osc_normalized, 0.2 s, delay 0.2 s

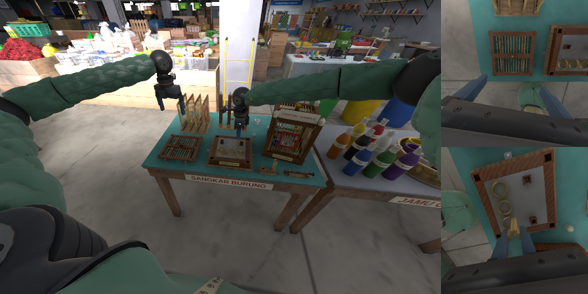R 763 169 902, -1 -1 -100, 98 22 -1, 22. L 675 492 1031, 0 0 -100, 0 -100 0, 110. Base. Head 21 42. Camera 142 36 1384, 69 26 -67, 35 -93 0

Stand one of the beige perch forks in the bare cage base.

[0.076, 0.212, -0.033, 0.000, 0.000, 0.000, 1.00, 0.001, 0.005, -0.003, 0.000, 0.000, 0.000, -1.00, 0.000, 0.000, 0.000, 0.000, 0.000]
